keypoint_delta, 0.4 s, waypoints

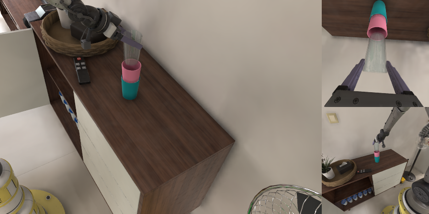R -26 537 807, 67 62 42, -53 0 85, 63. Camera 1089, 9 72 68, 99 -13 0

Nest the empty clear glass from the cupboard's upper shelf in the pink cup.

R500534498498499506504499496
